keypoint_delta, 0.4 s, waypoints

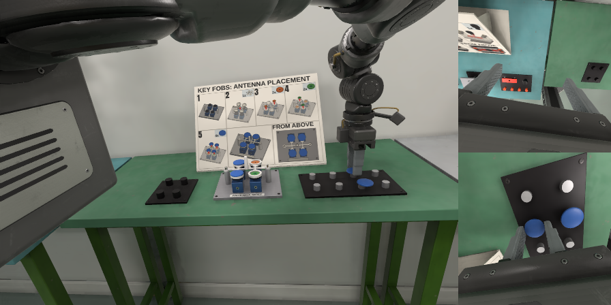R 300 313 596, 0 100 0, -13 0 -99, 35. L -555 3 813, 0 100 0, 96 0 -28, 110. Base. Camera 348, -4 36 93, 99 12 0

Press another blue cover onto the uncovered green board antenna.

R492488500499500489501500510 L500500499 B500500500
